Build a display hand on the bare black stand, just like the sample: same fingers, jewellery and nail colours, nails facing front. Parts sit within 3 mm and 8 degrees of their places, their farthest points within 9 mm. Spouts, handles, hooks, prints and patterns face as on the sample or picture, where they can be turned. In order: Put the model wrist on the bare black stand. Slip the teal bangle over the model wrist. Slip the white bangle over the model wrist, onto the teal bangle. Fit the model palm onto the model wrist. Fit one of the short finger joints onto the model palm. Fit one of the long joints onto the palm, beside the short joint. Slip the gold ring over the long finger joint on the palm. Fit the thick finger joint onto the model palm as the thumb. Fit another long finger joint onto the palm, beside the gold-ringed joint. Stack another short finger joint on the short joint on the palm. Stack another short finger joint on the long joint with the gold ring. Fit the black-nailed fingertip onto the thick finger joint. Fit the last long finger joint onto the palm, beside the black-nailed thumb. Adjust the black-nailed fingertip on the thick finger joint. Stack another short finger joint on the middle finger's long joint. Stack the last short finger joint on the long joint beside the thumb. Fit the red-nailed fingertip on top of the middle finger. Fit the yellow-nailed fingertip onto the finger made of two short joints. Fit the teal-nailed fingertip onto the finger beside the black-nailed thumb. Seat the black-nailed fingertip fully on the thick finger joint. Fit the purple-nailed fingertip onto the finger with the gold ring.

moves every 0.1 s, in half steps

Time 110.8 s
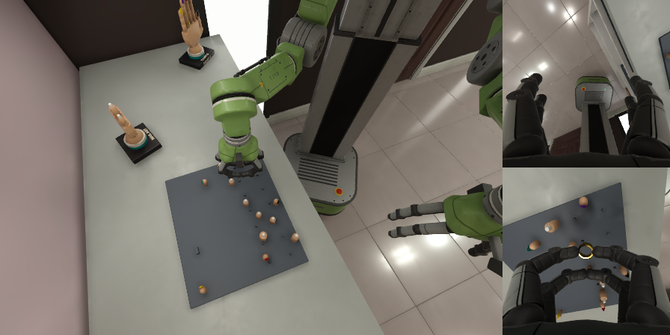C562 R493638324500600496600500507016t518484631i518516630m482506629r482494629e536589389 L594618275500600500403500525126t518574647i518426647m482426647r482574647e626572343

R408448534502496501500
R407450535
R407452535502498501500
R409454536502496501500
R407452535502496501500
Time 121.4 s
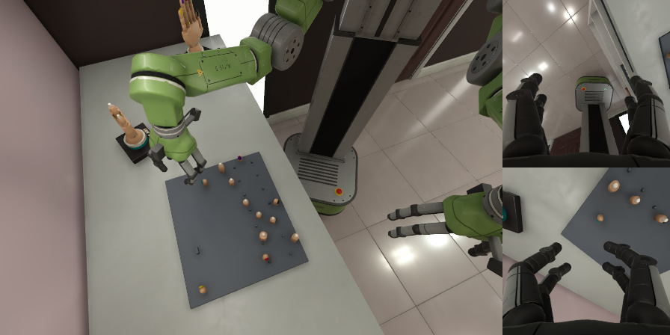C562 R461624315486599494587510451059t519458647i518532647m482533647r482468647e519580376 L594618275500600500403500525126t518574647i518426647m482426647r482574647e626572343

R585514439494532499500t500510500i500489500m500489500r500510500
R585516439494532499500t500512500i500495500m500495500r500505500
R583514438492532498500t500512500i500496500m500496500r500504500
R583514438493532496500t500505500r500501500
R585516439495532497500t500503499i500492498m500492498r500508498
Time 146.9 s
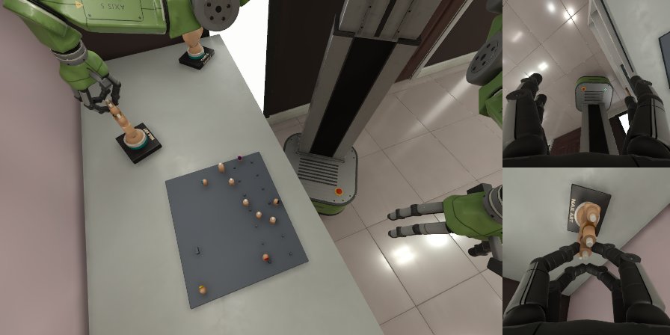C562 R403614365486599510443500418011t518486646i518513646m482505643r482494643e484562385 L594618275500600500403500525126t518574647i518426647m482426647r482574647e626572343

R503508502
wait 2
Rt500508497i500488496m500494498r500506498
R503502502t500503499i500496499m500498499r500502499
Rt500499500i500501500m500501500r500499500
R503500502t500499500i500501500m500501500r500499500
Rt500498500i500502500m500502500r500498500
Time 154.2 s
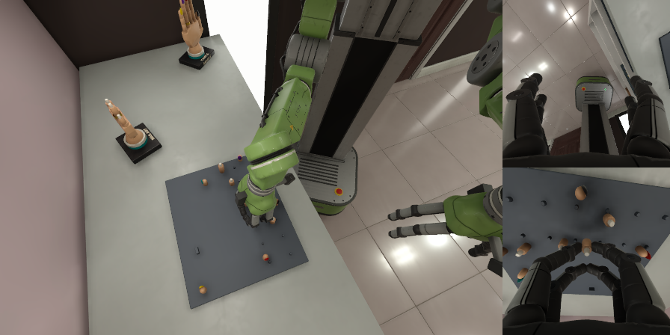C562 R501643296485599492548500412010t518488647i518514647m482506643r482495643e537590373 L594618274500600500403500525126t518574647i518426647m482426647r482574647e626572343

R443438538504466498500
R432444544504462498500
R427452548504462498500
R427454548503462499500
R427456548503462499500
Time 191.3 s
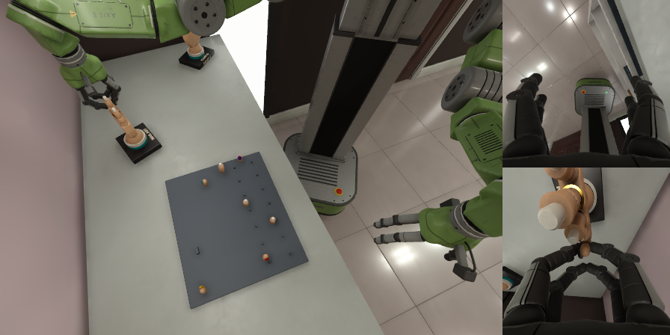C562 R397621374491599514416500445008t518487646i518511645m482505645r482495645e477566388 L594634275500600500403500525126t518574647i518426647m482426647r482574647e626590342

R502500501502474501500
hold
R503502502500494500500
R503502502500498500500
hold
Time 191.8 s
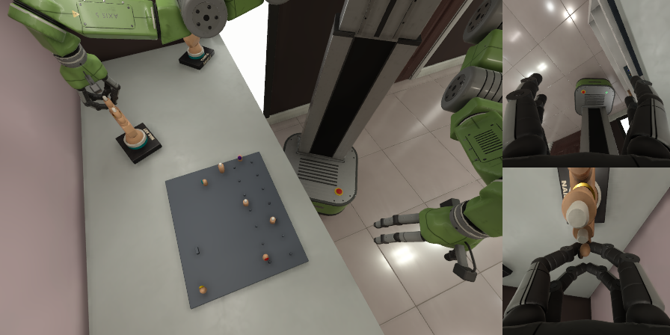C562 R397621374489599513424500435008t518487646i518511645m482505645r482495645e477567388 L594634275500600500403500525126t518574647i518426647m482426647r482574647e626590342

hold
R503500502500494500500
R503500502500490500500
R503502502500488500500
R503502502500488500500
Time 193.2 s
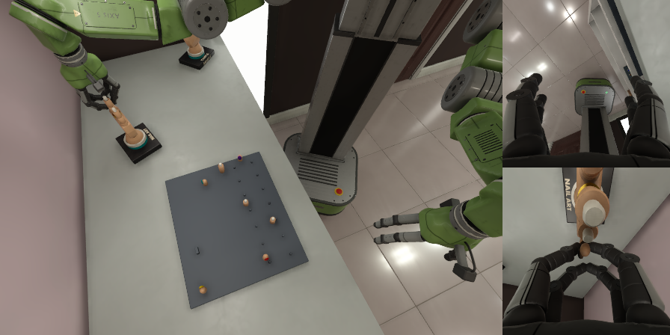C562 R397621374488599512430500429009t518487646i518511646m482506645r482495645e478568388 L594634275500600500403500525126t518574647i518426647m482426647r482574647e626590342

R503498502
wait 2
Rm500484491r500516491
Rt500509496i500487495m500490494r500511494
Rt500503499i500496499m500498499r500502499
Rt500499500i500501500m500503500r500497500
Rt500499500i500501500m500504500r500496500
Rt500498500i500502500m500504500r500496500
Rt500498500i500502500
Rt500494500i500506500m500508501r500491501
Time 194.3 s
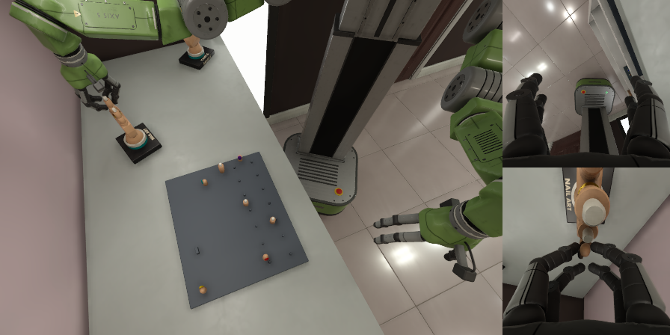C562 R396621374488599512430500429015t518484646i518514646m482511645r482490645e478568388 L594634275500600500403500525126t518574647i518426647m482426647r482574647e626590342

Rt500493500i500508500m500511501r500488501
Rt500496500i500506500m500510501r500489501
Rm500507501
R503492502
R503480502
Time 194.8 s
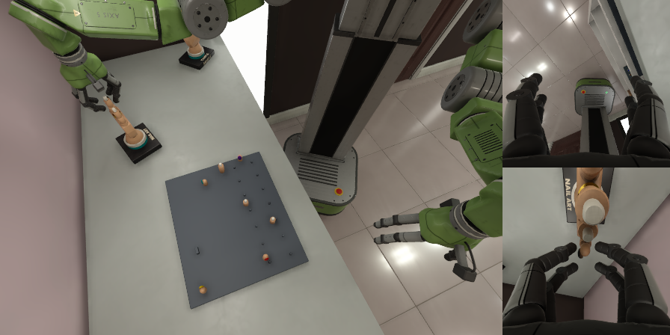C562 R397620374488599512430500429026t518479647i518521646m482522647r482478646e478568388 L594634275500600500403500525126t518574647i518426647m482426647r482574647e626590342

R504464500
R504446500
R504434500
R505426499
R513426489502500501500
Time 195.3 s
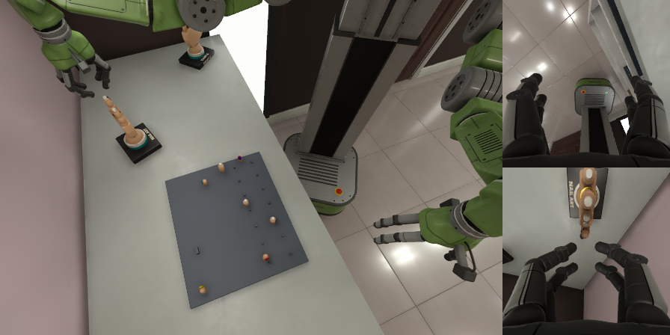C562 R397605373488598512430500429026t518479647i518521646m482522647r482478647e477563388 L594634275500600500403500525126t518574647i518426647m482426647r482574647e626590342

R531438463
R551458437503502502500
R567480423504504500500
R575498421504504500500
R579512426502504501500
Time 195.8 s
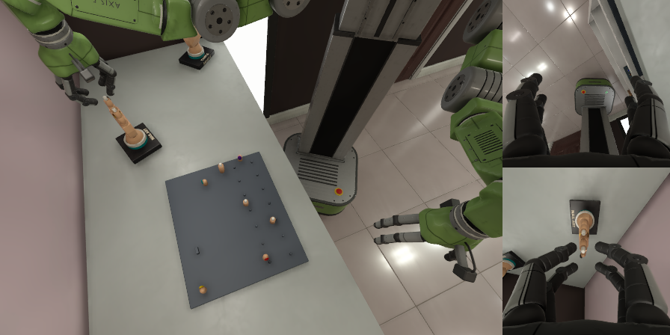C562 R411599355486598515428501430026t518479647i518521646m482522647r482478647e484564379 L594634274500600500403500525126t518574647i518426647m482426647r482574647e626590342

R583520435502504501500e553528469 Le498502499
R586526442502504501500
R589530448503502502500
R592536455503502502500
R593538460502504501500
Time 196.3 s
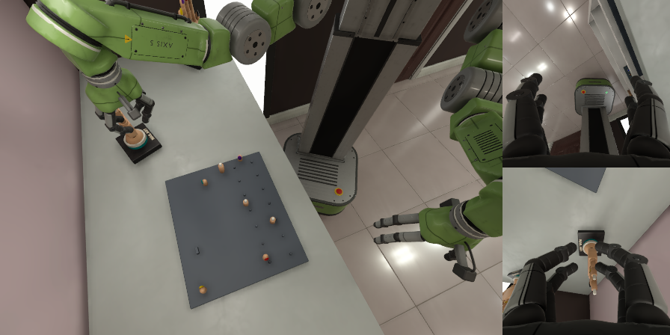C562 R434607341484597518426500432026t518479647i518521646m482522647r482478647e500574373 L594634275500600500403500525126t518574647i518426647m482426647r482574647e626590342

R596540468502504501500
R596542476503504502500
R597546481
R596548487503504499500
R595552493503504499500
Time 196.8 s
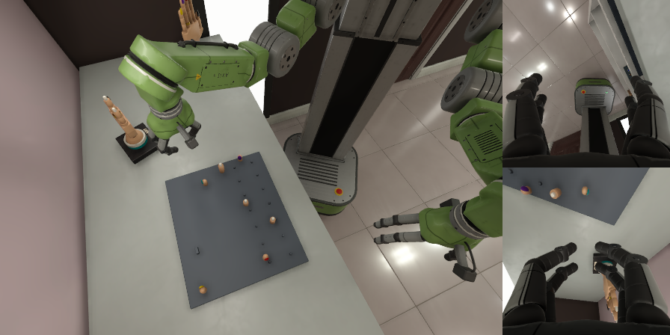C562 R459619335483596520424500435026t518479647i518521646m482522647r482478647e517585375 L594634275500600500403500525126t518574647i518426647m482426647r482574647e626590342

R592554499503504502500
R587558503
R574560504502502501500
R551556505502502501500
R527546505
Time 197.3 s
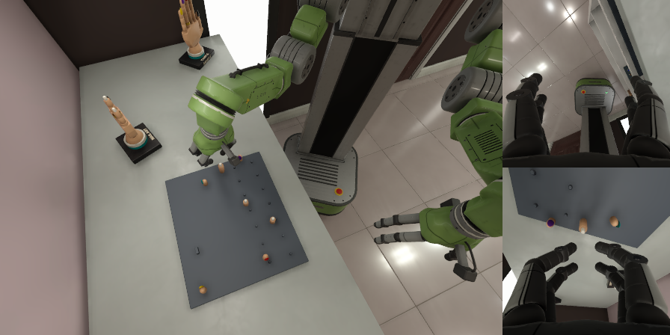C562 R477634335481596523423500437026t518479647i518521646m482522647r482478647e530596381 L594634275500600500403500525126t518574647i518426647m482426647r482574647e626590342

R512530503
R503514502
hold
R501500503
hold
Re503460502
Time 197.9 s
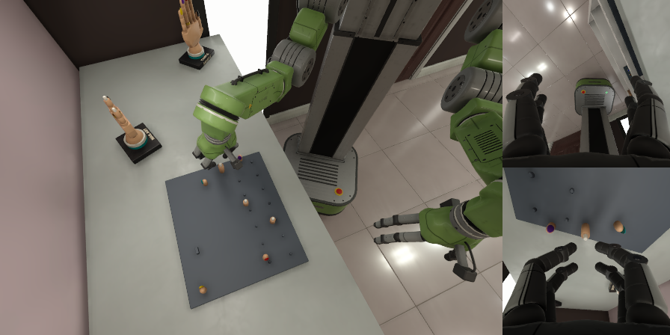C562 R477637335481596523423500437026t518479647i518521646m482522647r482478647e531599382 L594634275500600500403500525126t518574647i518426647m482426647r482574647e626590342

Re503460502
Re503460502
Re502460504
Re502460504
Re502460504
Re502460504
Re502460504
Re502460504
Re502460504
Re502460504
Re502460504
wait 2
R501502503
R501518503
R501534503
R501546503e501516503
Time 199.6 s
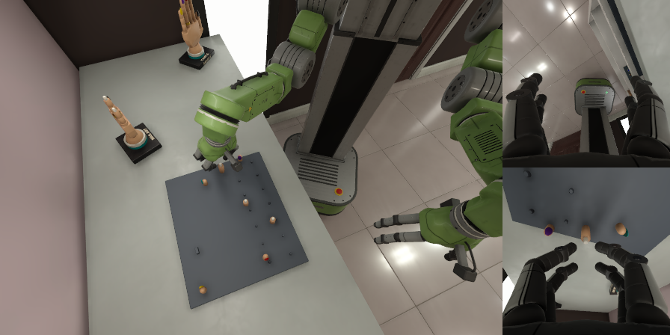C562 R477641335481596523423500437026t518479647i518521646m482522647r482478647e531602383 L594634275500600500403500525126t518574647i518426647m482426647r482574647e626590342

R501548503e504512505
R501534503
R503516502
R502502501
hold
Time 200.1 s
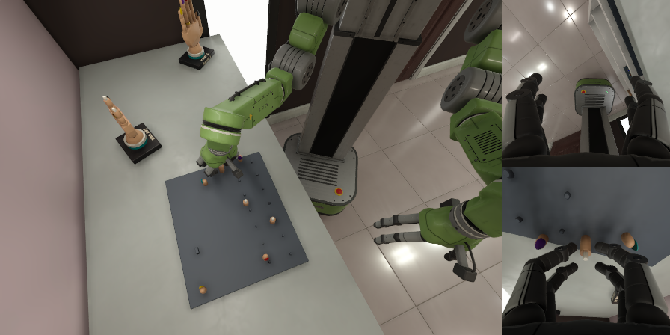C562 R477649336481596523423500437026t518479647i518521646m482522647r482478647e532604384 L594634275500600500403500525126t518574647i518426647m482426647r482574647e626590342

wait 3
R503500502t500505500i500496500m500494500r500505500
Rt500510500i500490500m500489500r500511500
Rt500503499i500496499m500495499r500505499
R503498502t500501500i500500501m500499500r500501500
Rt501500500i500501500m500497500r500503500
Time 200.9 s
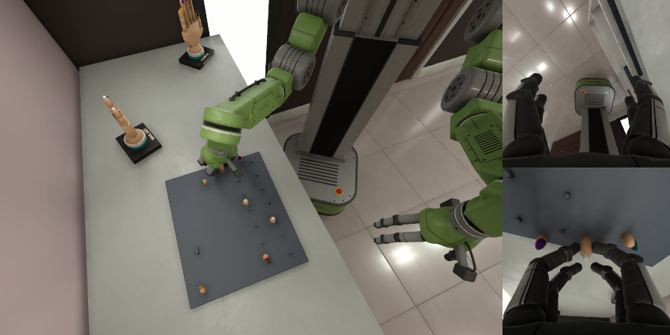C562 R477649336481596523423500437016t518484646i518516646m482515646r482485646e532604384 L594634275500600500403500525126t518574647i518426647m482426647r482574647e626590342

Rt500504499i500496499m500495499r500505499
Rt500508497i500488496m500488496r500512496
R501494503t500504500i500496500m500498500r500502500
R501480503t500503499i500496499m500497499r500502499
R502460501t500507498i500491497m500494498r500505498
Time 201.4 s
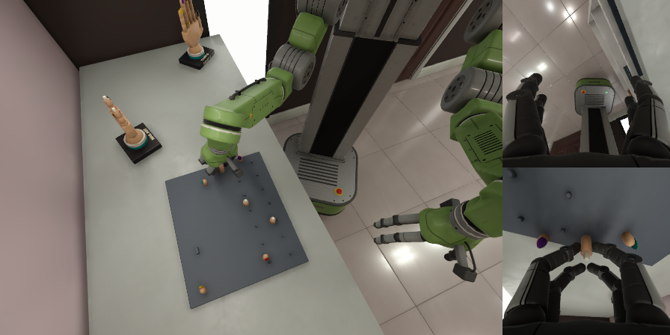C562 R477648336481596523423500437013t518486647i518515647m482509645r482491645e532603384 L594634274500600500403500525126t518574647i518426647m482426647r482574647e626590342

R500438500500502500500t500510495i500484493m500488494r500512494
R495420497r500511495
R476408486500504500500t500511495i500484493m500490495r500511495
R456406476499506502500t500511496m500490496r500510496
R438412468499506502500
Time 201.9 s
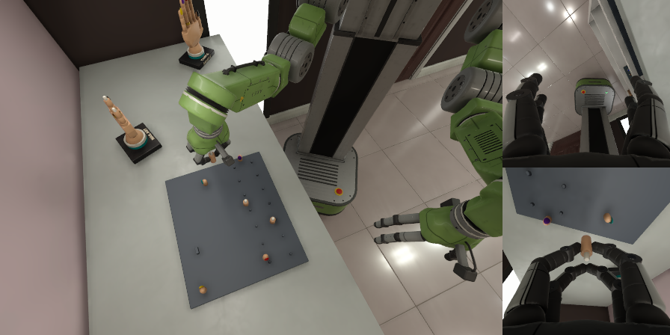C562 R472627333482596522421499439011t518487646i518514646m482505644r482494643e527592378 L594634275500600500403500525126t518574647i518426647m482426647r482574647e626590342

R425424465500506500500
R415432463499506502500
R411438466499506502500
R407442473499506502500
R403446479499506502500
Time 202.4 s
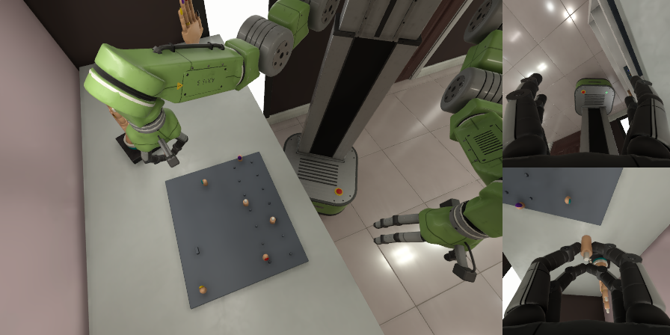C562 R450610324483596524417500444011t518487646i518514646m482505644r482494644e509574364 L594634274500600500403500525126t518574647i518426647m482426647r482574647e626590342

R398450491498506503500
R397454504498504503500
R399458521496504502500
R402462540497506501500
R410468561499506502500
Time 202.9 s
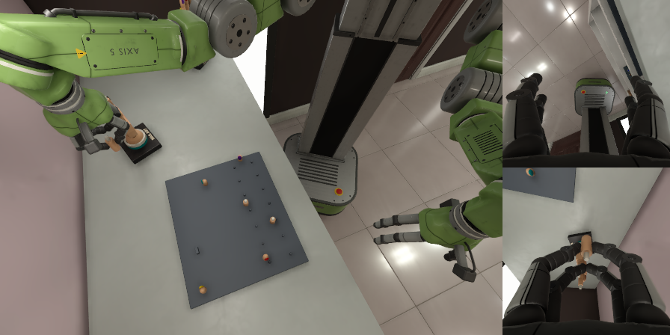C562 R422599326485596525414499448011t518487646i518514646m482505644r482494644e490557359 L594634274500600500403500525126t518574647i518426647m482426647r482574647e626591342

R420476576499506502500
R432484590499506502500
R445488600499506502500
R460498607500506500500
R470504610500506500500
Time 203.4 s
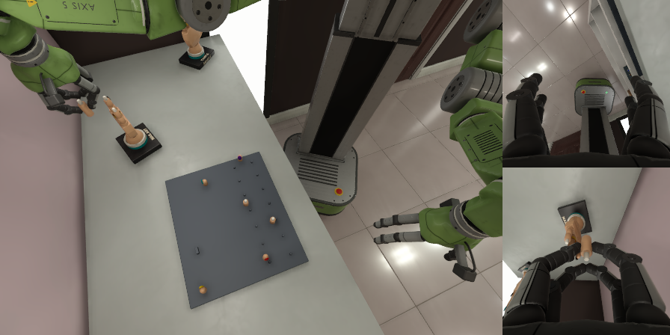C562 R405595349486596525412499453011t518487646i518514646m482505644r482494644e480553371 L594634275500600500403500525126t518574647i518426647m482426647r482574647e626590342

R480514609502506501500
R487522600502506501500
R498534566503504499500
R507538532
R508530510
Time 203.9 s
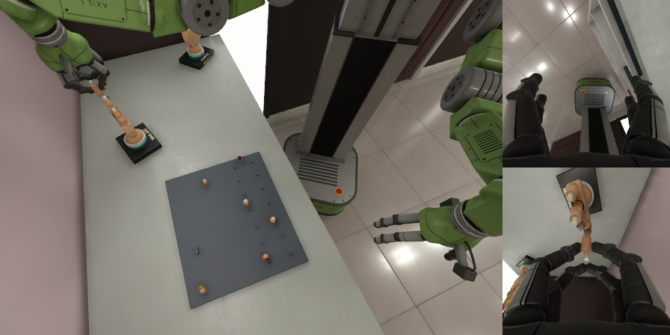C562 R401603370487596527410500457011t518487646i518514646m482505644r482494644e479562381 L594634275500600500403500525126t518574647i518426647m482426647r482574647e626590342

R505516503500502500500
hold
hold
hold
hold
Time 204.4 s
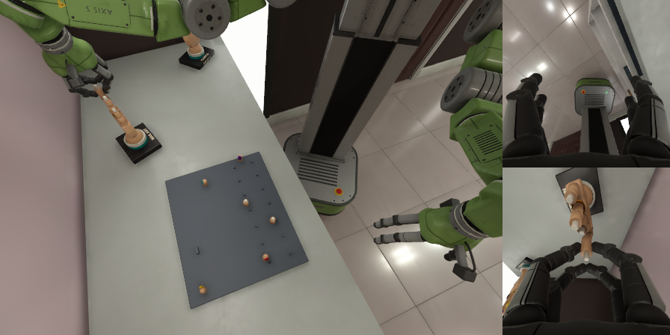C562 R402605370488596527409500458011t518487646i518514646m482505644r482494644e479564381 L594634275500600500403500525126t518574647i518426647m482426647r482574647e626590342

hold
hold
hold
hold
R506496501
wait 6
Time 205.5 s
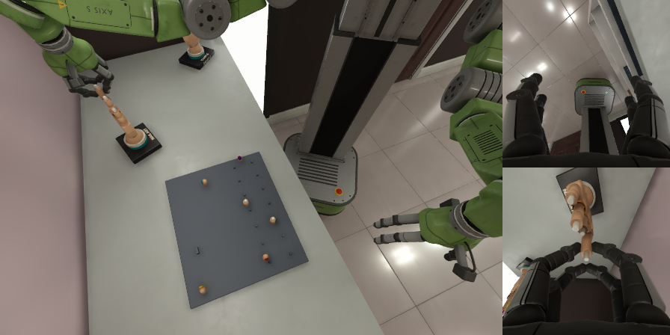C562 R402605370488596527409500458011t518487646i518514646m482505644r482494644e479564381 L594634275500600500403500525126t518574647i518426647m482426647r482574647e626590342

R502512504498500499500
R502526504
R502532504498500499500
R503528502
R504526500
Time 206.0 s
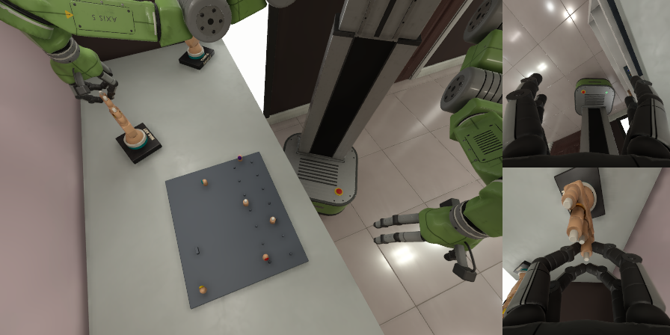C562 R402611370489596526409501457011t518487646i518514646m482505644r482494644e480566382 L594634275500600500403500525126t518574647i518426647m482426647r482574647e626590342

R505522499
R506516501
R506514501
hold
Ri499485494
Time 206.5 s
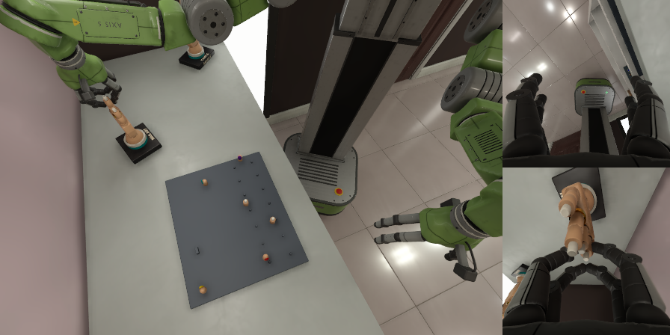C562 R402615370488596526409500457011t518487646i518514646m482505644r482494644e480568382 L594634275500600500403500525126t518574647i518426647m482426647r482574647e626590342

Ri499485494
Ri499485494
Rt501508497i499488496m500492497r500508497
Rt500503499i500496499m500497499r500503499
R505504503t500499500i500501500m500501500r500499500
R505502503t500499500i500501500m500501500r500499500
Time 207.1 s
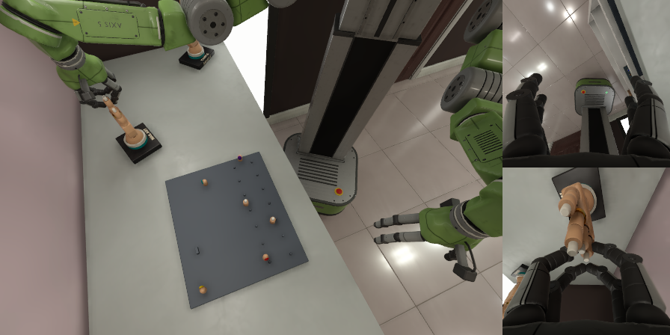C562 R402615370488596526410500457013t518487646i518515646m482506645r482493644e480568382 L594634275500600500403500525126t518574647i518426647m482426647r482574647e626590342

R503498502t500498500i500501500m500502500r500498500
Rt500498500i500502500m500502500r500498500
R504490500t500494500i500506500m500508500r500492500
R505478503t500494500i500506500m500511501r500490501
R503466502500498500500i500504500m500511501r500490501
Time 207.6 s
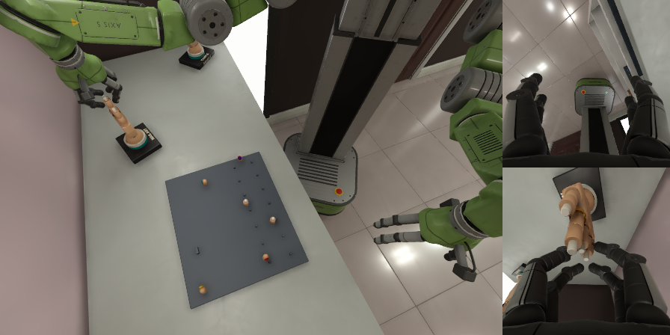C562 R402614370488596526410501457024t518481647i518520646m482513645r482486645e480567382 L594634275500600500403500525126t518574647i518426647m482426647r482574647e626590342

R503456502498496499500i500501501m500508502r500493502
R502454504495494497500
R497464510491486492500
R490478513487478490500
R486490515486474489500r500499500
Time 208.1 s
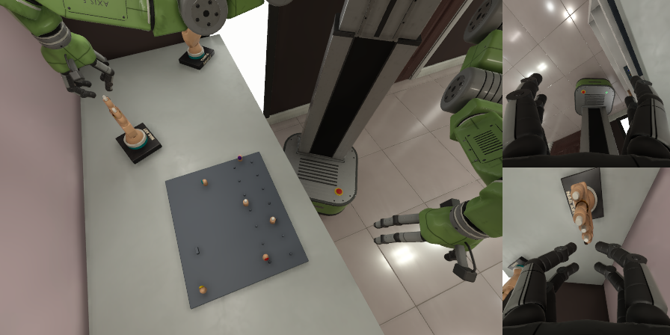C562 R401605371491598519415502448027t518479646i518521647m482521647r482480647e477562384 L594634274500600500403500525126t518574647i518426647m482426647r482574647e626590342

R485498517484474488500
R485500517485474491500
R489504514484476493500
R494508510487482495500
R499510506492488498500
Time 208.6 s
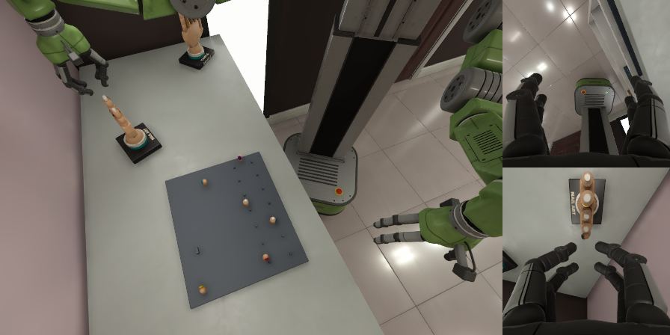C562 R397606374497600504428501431027t518479646i518521647m482521647r482479647e473557390 L594634275500600500403500525126t518574647i518426647m482426647r482574647e626590342

R503510502497492498500
R503508502
hold
hold
hold
R505498503
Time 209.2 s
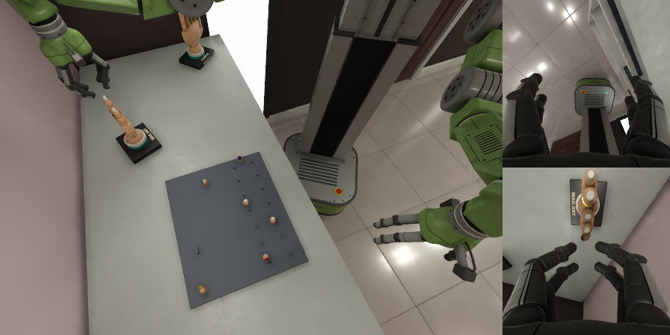C562 R396608374498600503430500428027t518479646i518521647m482521647r482479647e473557391 L594634275500600500403500525126t518574647i518426647m482426647r482574647e626590342

hold
hold
hold
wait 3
R504516500
R504534500
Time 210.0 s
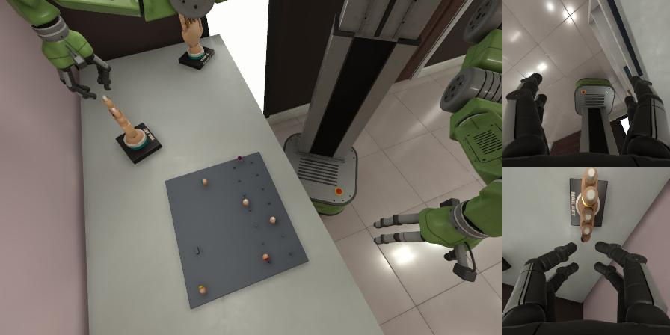C562 R397611374498600503430500428027t518479646i518521647m482521647r482479647e473558391 L594634275500600500403500525126t518574647i518426647m482426647r482574647e626590342

R504546500
R503544499
R504532500
R504514500499500502500
R503502502
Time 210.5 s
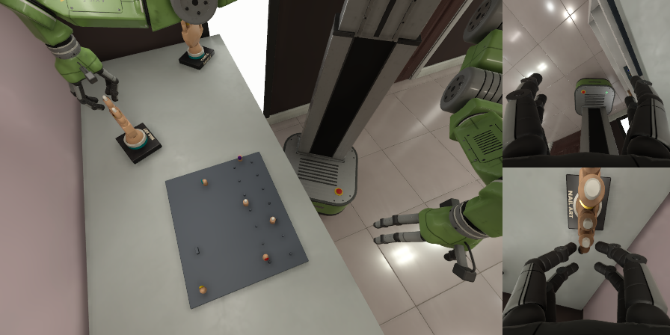C562 R397620373497600502430500428027t518479646i518521647m482521647r482479647e473561391 L594634275500600500403500525126t518574647i518426647m482426647r482574647e626590342

hold
hold
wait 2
R506498501t500505500i500494500m500495500r500505500
hold
Rt500505500i500494500m500495500
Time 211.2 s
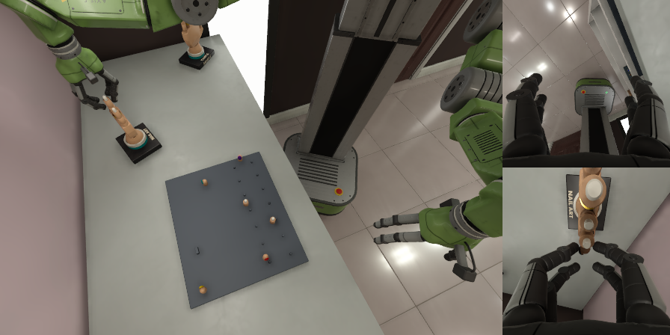C562 R397620373497600502430500428018t518483646i518517647m482517647r482483647e474561391 L594634275500600500403500525126t518574647i518426647m482426647r482574647e626590342

R505496503t500505500i500494499m500494500r500505500
Rt500505500i500494499m500495500r500505500
Rt500505500i500494500m500494500r500505500
Rt501500500i500499500m500494500r500505500
Rm500494500r500505500
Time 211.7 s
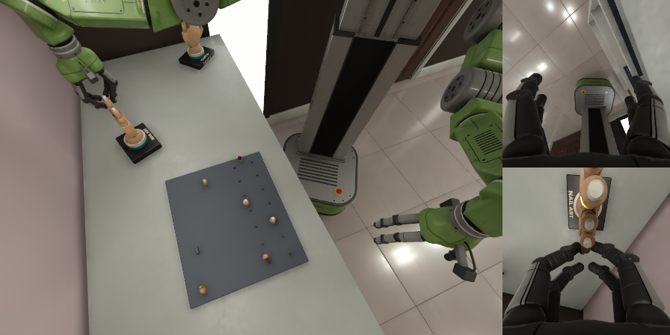C562 R397620373497600502430500428012t518486647i518514648m482509647r482489647e474561391 L594634275500600500403500525126t518574647i518426647m482426647r482574647e626590342

R503498502m500494500r500505500
Rr500505500
R505498503498508499500t500502499i500497499m500498499r500501499
R506498506498520499500t499507497i500490496m500492495r500508496
R505498508498530499500t499512495i500483492m500485491r500515492
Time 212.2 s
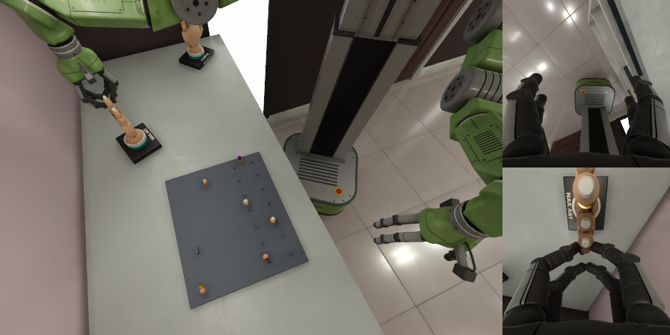C562 R397620374498600502424500435010t518486646i518513647m482505646r482493646e474561391 L594634275500600500403500525126t518574647i518426647m482426647r482574647e626590342

R507498509498534499500t500515494i500479490m500481489r500519490
R507498509498536499500
R508498507500536500500m500482491
R506496506500528500500
R504498505500518500500
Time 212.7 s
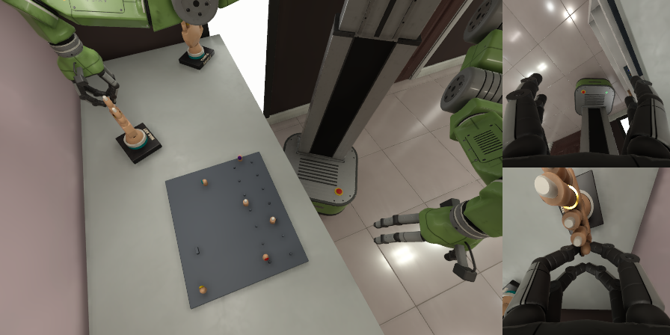C562 R398620375499600502409500460008t519488646i518512646m482504646r482493646e474562392 L594634275500600500403500525126t518574647i518426647m482426647r482574647e626590342

hold
hold
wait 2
R505498503500502500500
hold
hold
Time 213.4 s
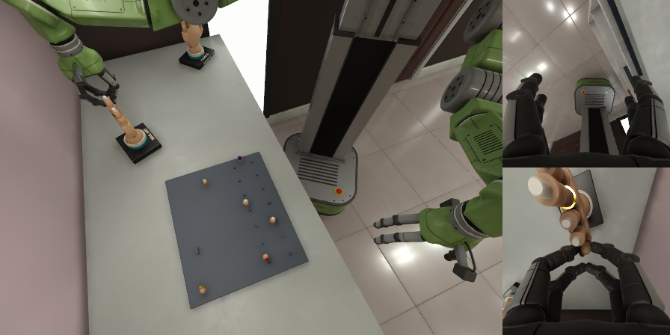C562 R398620375500600502407500462008t519488646i518512646m482504646r482493646e473562392 L594634275500600500403500525126t518574647i518426647m482426647r482574647e626590342

hold
R503498502497502498500
R503498502491506495500
R504500505491510492500
R504502505490512489500
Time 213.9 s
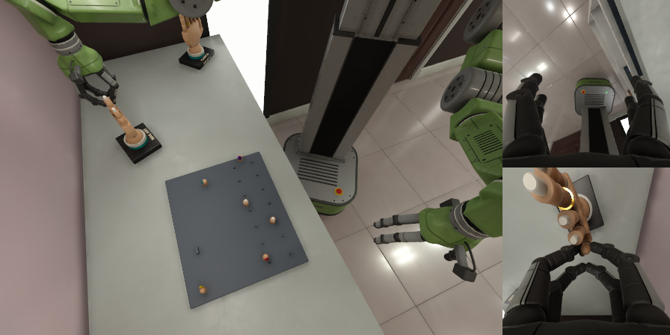C562 R398620375504600496406503467008t519488646i518512646m482504646r482493646e472559393 L594634275500600500403500525126t518574647i518426647m482426647r482574647e626590342

R502500504491510492500
R504500505494506494500
hold
R506498501498502499500
hold
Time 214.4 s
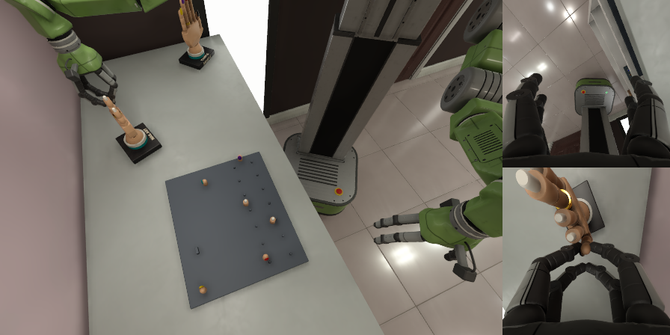C562 R398621375508599492404505471008t519488646i518512646m482504646r482493646e469550395 L594634275500600500403500525126t518574647i518426647m482426647r482574647e626590342

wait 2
Rt500507497i500490496m500491496r500509496
Rt500499500i500499500m500499500r500501500
Ri500501500m500501500r500499500
Rt500499500i500501500m500502500r500499500
Rt500498500i500502500r500498500
Rt500497500i500503500m500502500r500498500
Rt500494500i500506500m500510500r500492500
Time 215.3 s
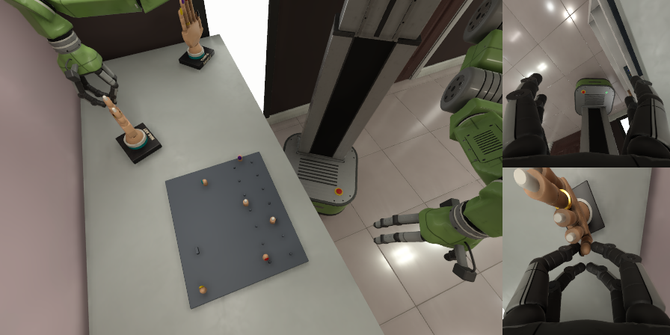C562 R398621375508599492404505471015t519484646i518515647m482507646r482491646e469550395 L594634275500600500403500525126t518574647i518426647m482426647r482574647e626590342

Rt500496500i500504500m500511500r500492500
Rt500499500i500502500r500493500
Rm500505500
R505486503
R505470503r500499500
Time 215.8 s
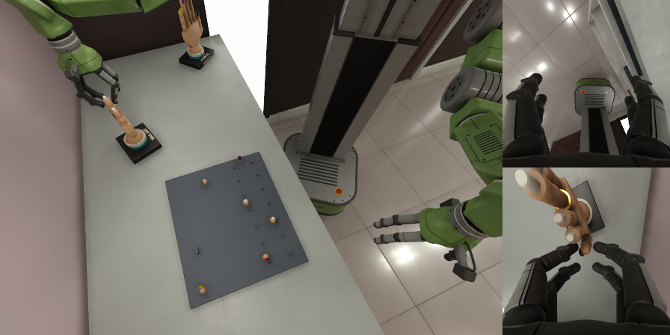C562 R398620375508599492405505471021t519481646i518518647m482518646r482482646e469550395 L594634275500600500403500525126t518574647i518426647m482426647r482574647e626590342

R506462501501494503500
R506470501503480507500
R507480500507470509500
R504486500508466510500
R504490500508466510500m500501500
